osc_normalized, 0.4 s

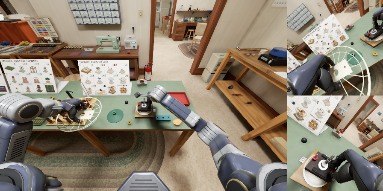R 550 -45 83, 0 7 -100, 100 0 0, 7, tips 15 34 124, 24 53 125, 7 57 126, -10 40 66, -22 39 59. L 383 310 194, 0 -6 -100, -100 0 0, 33, tips 15 -14 124, 16 -79 125, 6 -45 63, -10 -42 56, -22 -42 51. Base. Head 0 45. Camera 106 -7 609, 71 0 -70, 0 -100 -1

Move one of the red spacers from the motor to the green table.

[-0.002, -0.002, 0.135, 0.000, 0.000, 0.000, 1.00, -0.002, 0.010, -0.002, 0.001, -0.006, -0.001, -0.003, -0.008, -0.004, 0.000, 0.000, -0.024, 0.006, 0.000, -0.019, 0.000, 0.000, 0.000, 0.000, 0.000, 0.000, 0.63, 0.000, 0.000, 0.000, 0.000, 0.000, 0.000, 0.000, 0.000, 0.000, 0.000, 0.000, 0.000, 0.000, 0.000, 0.000, 0.000, 0.000, 0.000, 0.000, 0.000]
